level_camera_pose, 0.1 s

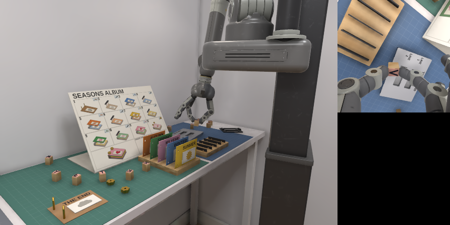R 142 260 1120, -17 98 -5, -97 -15 20, 16, tips 0 -21 175, 30 96 176, 0 19 178, -30 96 176. Base. Camera 1176, 0 20 98, 100 -1 0
R535565530483598495403485520016t500500500i500500500m500500500r500500500 B500500500

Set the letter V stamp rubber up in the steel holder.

R532572539490600501409491539002t500511497m500484494
